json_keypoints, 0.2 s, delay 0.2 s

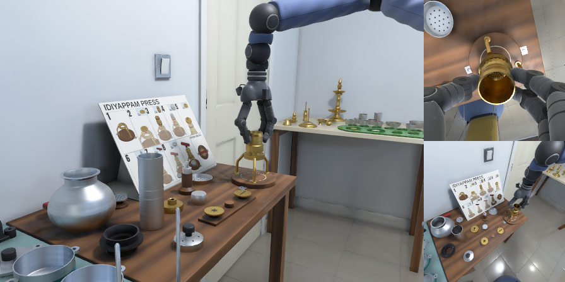R 656 -338 153, 0 0 -100, -32 -95 0, 40, tips 0 -31 176, 15 32 178, -15 31 178. Base. Camera 183 575 355, 56 -80 -21, -82 -58 1
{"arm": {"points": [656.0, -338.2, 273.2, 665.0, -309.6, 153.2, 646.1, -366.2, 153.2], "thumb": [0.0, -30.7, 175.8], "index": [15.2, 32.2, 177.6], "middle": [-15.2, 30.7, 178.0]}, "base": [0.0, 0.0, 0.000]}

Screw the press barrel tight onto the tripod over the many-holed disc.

{"arm": {"points": [656.9, -339.3, 273.5, 676.5, -328.7, 153.5, 636.4, -348.9, 153.6], "thumb": [0.0, -7.7, 167.2], "index": [15.2, 14.2, 172.5], "middle": [-15.2, 9.2, 171.6]}}
